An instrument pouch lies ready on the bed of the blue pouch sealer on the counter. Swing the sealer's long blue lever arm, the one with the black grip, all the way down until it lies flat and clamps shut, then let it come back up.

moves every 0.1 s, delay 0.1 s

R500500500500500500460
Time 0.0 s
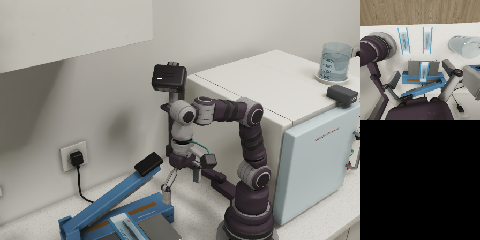C528 R501638432501600494438496422092e537604461

R496499509500502503460
R490497522499505507460
R484497536499507511500
R481497544499509514460
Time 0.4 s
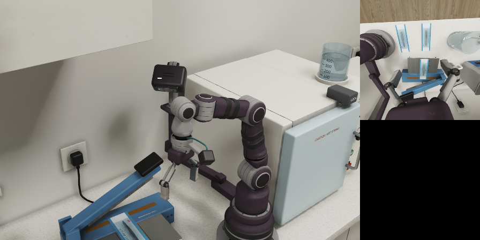C528 R498637436495600494435492424083e539604463

R480500549500510516460
R479502550500511517460
R479505551500511516460
R478506551499511516460e516501501
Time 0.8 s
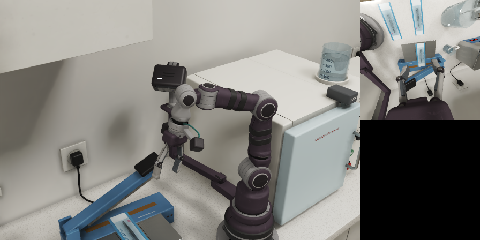C528 R492637451478597494430480432052e546603468

R478509551499511516460
R479511550499511517466
R479513550500510517500
R479515550500510517500
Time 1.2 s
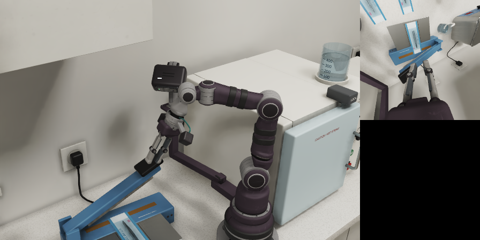C528 R483640472456590497427462443011e551603468

R480516546500510515500
R483516540499509513500
R487513530500507510500
R492508520500505507500
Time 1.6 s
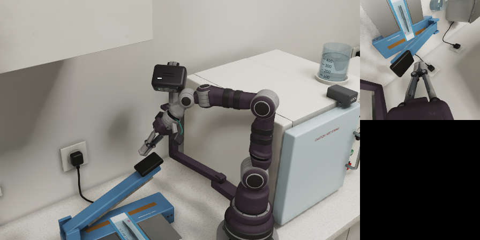C528 R476646487441580502429449452000e548603469

R496504510
hold
hold
hold
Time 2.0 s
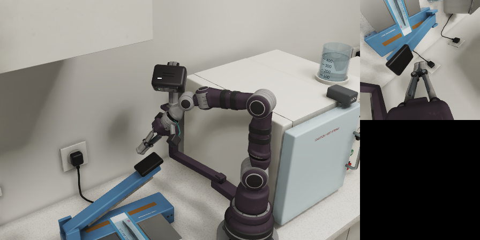C528 R474648491437578504430445454000e546603470

R503510501
R507520502
R511528504
R513531507
R515537509
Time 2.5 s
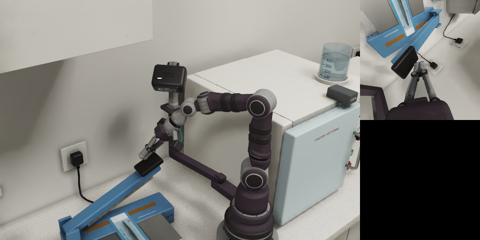C528 R476654492437578504430445454000e547603470

R516542510
R515545509
R513543507
R509535505
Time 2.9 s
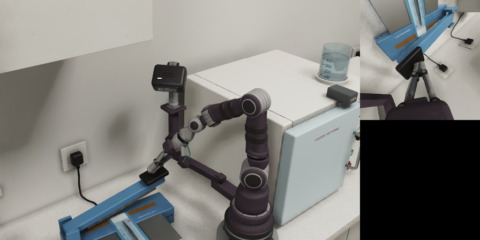C528 R481666495437577504430445454000e542603472

R506526503
R503518502
R502513501
R501509501
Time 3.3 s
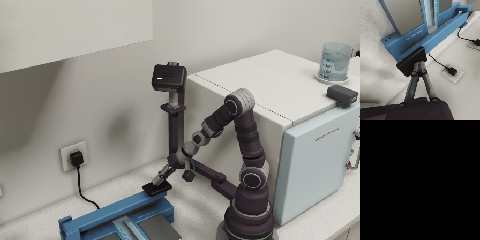C528 R484679497437577504430445454000e534605475

R501506500
hold
hold
hold
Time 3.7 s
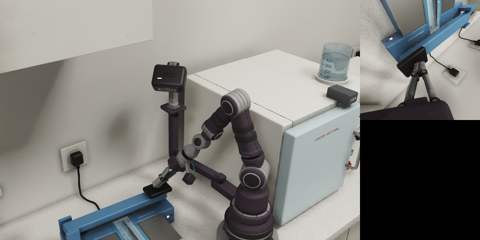C528 R484680497436577504430445454000e532606476

hold
hold
hold
hold
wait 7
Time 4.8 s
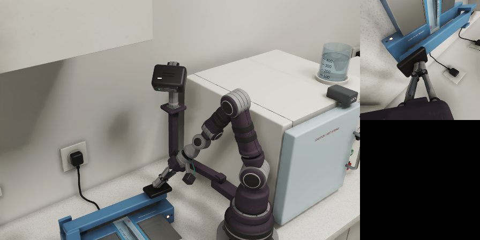C528 R484680497436577504430445454000e532606476

hold
hold
R500497500
R499489499
R496476498
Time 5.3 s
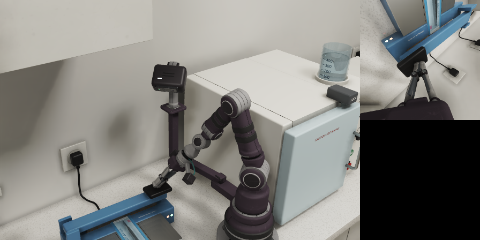C528 R484680497437577504430445454000e533606476

R493466496
R490459494
R487456492
R485457491
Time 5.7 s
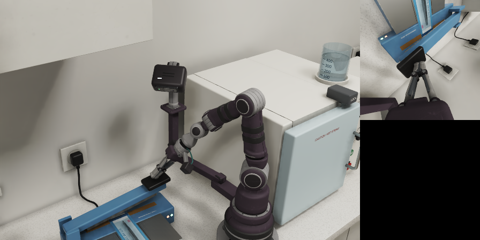C528 R482669495437578504430446454000e542603472

R484458490500500500540
R488458490500500500540
R494457491500500501540
R502456492500500501540
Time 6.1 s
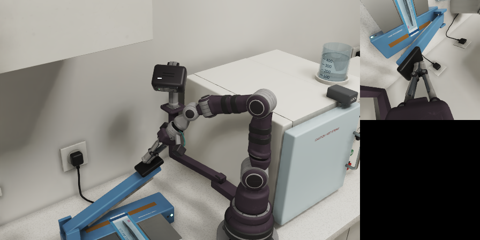C528 R477654492438578504429446454001e547603470

R509457494500500501540
R512463495500500500540
R513470496500500500540
R510479498500500500540
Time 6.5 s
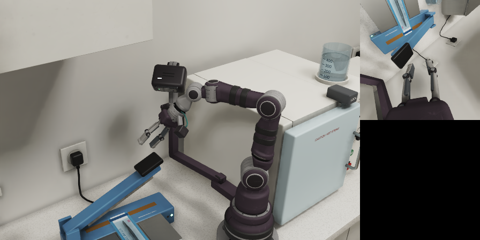C528 R479639490437578504430446454034e553603469

R507486499500500501540
R504493499500500500540
hold
R500499500
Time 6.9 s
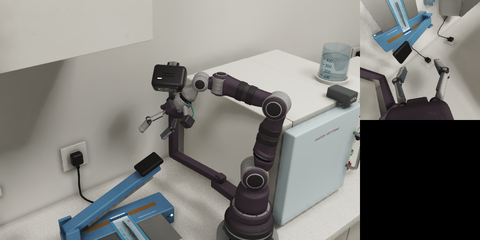C528 R482633489437578504430446454065e555604469

hold
hold
hold
hold
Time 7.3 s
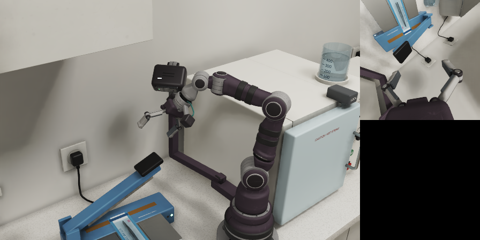C528 R482633489437578504430446454091e555604469

hold
hold
hold
hold
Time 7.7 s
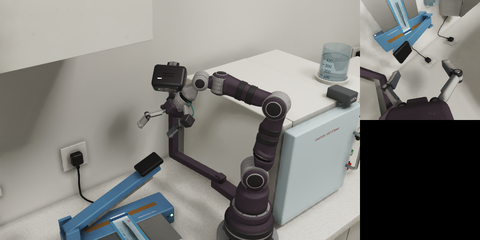C528 R482633489437578504430446454091e555604469

hold
hold
hold
hold
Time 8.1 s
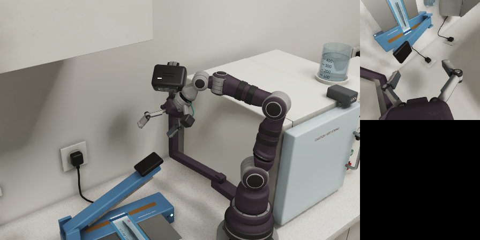C528 R482633489437578504430446454091e555604469

done
